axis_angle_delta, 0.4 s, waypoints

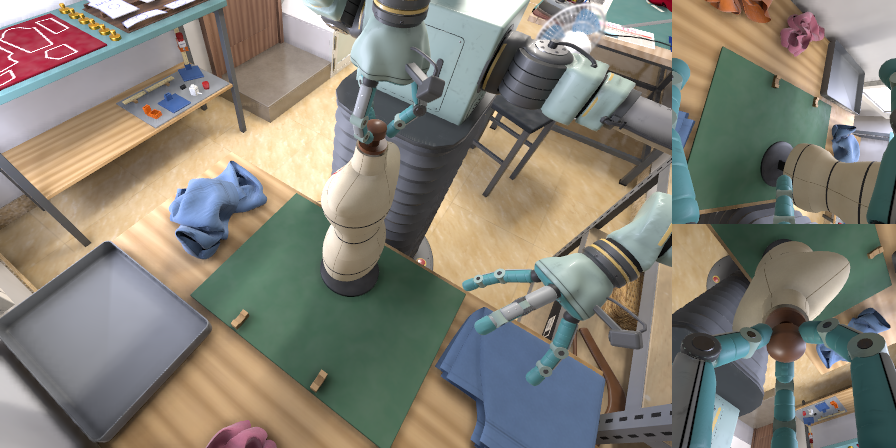R 389 72 457, 0 0 -100, 44 -90 0, 26, tips 0 -20 146, 20 11 146, -18 11 146. L 487 355 308, 66 -40 -64, 54 -34 77, 142, tips 0 88 143, 76 -43 144, -76 -43 144. Base. Camera 758 234 767, -50 -29 -82, -57 82 6

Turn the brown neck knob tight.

right position: -0.1 0.0 0.1; rotation: -0.01 -0.01 -1.00 57.8; gripper: 1.1; thumb: 0.0 2.2 -1.2; index: -3.0 -1.6 -1.9; middle: 2.5 -1.6 -1.7
left position: 0.0 0.0 0.0; thumb: 0.0 0.0 0.1; index: 0.1 -0.1 0.0; middle: 0.0 0.0 0.0
base: 0.0 0.0 0.0
